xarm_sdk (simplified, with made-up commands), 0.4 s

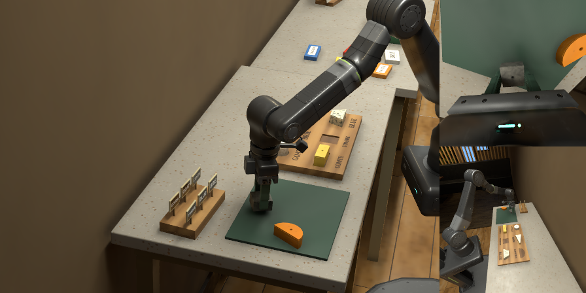R 612 251 42, 0 0 -100, -15 99 0, 46. Base. Camera 757 1748 991, -2 -88 -48, -100 1 3
arm.set_servo_cartesian([611.6, 251.3, 42.0, -179.9, 0.3, -171.5])
arm.set_gripper_position(358)
base.move(0.0, 0.0, 0.0)

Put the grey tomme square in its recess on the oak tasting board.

arm.set_servo_cartesian([587.7, 211.4, 97.0, -179.7, -0.3, -173.0])
arm.set_gripper_position(345)
